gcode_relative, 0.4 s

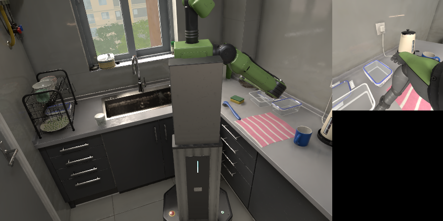R 338 -539 993, 43 -42 -80, -65 -76 5, 96, tips 15 -31 111, 21 124 112, 4 125 113, -13 125 109. Base. Camera -1047 77 1710, 86 7 -51, 3 -100 -8

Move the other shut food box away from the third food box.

G91 G1 X0.8 Y0.1 Z-20.2
M100 (base) 0.3 0.0 0.0
